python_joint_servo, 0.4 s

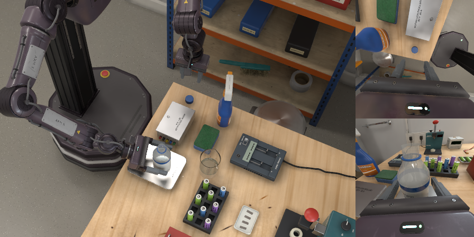R joints 31 72 -88 92 40 1 -108, 544 -350 74, 93 28 -26, 29 -96 0, 88. L joints 102 -2 -115 76 -68 18 87, 494 -51 155, 0 0 -100, -99 -15 0, 50. Torso joints 714. Camera 893 -1031 1643, -21 46 -86, 90 44 1
right.servo_j([0.545, 1.257, -1.541, 1.608, 0.693, 0.020, -1.888])
right.gripper.move(0.088)
left.servo_j([1.787, -0.031, -2.002, 1.325, -1.188, 0.316, 1.526])
left.gripper.move(0.050)
torso.move(0.714)

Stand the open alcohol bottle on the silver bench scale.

right.servo_j([0.459, 1.440, -1.573, 1.789, 0.805, 0.043, -1.909])
